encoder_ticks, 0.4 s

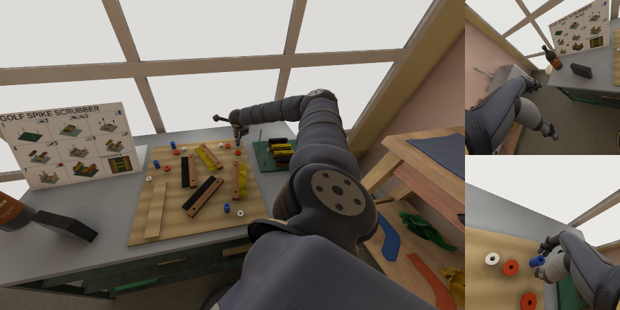R joints 96 77 -122 84 53 -59 94, 496 -627 55, 0 0 -100, 39 -92 0, 30, tips 15 24 125, 24 69 126, 6 69 125, -10 40 66, -21 39 60. L joints 4 118 36 118 110 -79 43, 401 303 462, 0 0 -100, -100 0 0, 96, tips 15 12 123, 21 -106 124, 4 -106 125, -13 -107 122, -28 -104 102. Torso joints 777. Base. Head -52 44. Camera 100 -65 604, 44 -57 -70, -79 -61 0
3137,2923,655,3000,2645,1382,3113,30,15,24,125,24,69,126,6,69,125,-10,40,66,-21,39,60,2091,3389,2462,3395,3304,1147,2533,96,15,12,123,21,-106,124,4,-106,125,-13,-107,122,-28,-104,102,777,0,0,2048,1453,2553

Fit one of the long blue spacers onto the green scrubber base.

3131,2921,654,2997,2644,1387,3117,23,15,30,125,24,63,126,6,65,125,-10,40,65,-21,39,59,2090,3389,2462,3395,3304,1147,2533,96,15,12,123,21,-106,124,4,-106,125,-13,-107,122,-28,-104,102,777,0,0,2048,1453,2553
